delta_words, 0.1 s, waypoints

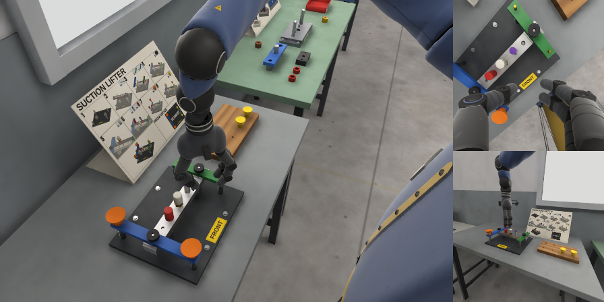R -49 668 569, 5 100 1, 94 -5 33, 42, tips 0 -33 177, 15 32 178, -15 32 178. Base. Camera 856, 0 71 71, 100 0 0

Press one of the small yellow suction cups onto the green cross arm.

R right 20 away 60 cw 1 close 1t500500500i500499500m500499500 B500500500
